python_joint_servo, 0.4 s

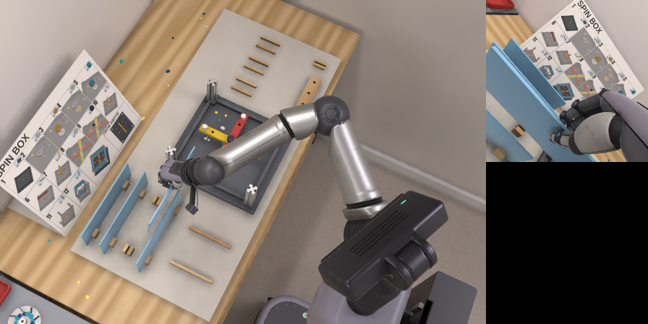R joints 120 44 55 107 -110 -54 71, 556 -121 212, 1 -1 -100, 100 -1 1, 0, tips 14 35 105, 19 46 102, 4 46 105, -9 34 56. Torso joints 802. Base. Camera 229 346 1608, 13 -40 -91, -90 -43 6
arm.servo_j([2.100, 0.774, 0.955, 1.860, -1.918, -0.948, 1.235])
arm.gripper.move(0.000)
arm.move_thumb(0.014, 0.035, 0.105)
arm.move_index(0.019, 0.046, 0.102)
arm.move_middle(0.004, 0.046, 0.105)
arm.move_ring(-0.009, 0.034, 0.056)
torso.move(0.802)
base.move(0.000, 0.000, 0.000)

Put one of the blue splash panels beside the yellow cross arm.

arm.servo_j([2.300, 1.212, 0.885, 2.138, -1.917, -1.073, 1.007])
arm.move_thumb(0.015, 0.051, 0.098)
arm.move_index(0.017, 0.036, 0.098)
arm.move_middle(0.004, 0.038, 0.101)
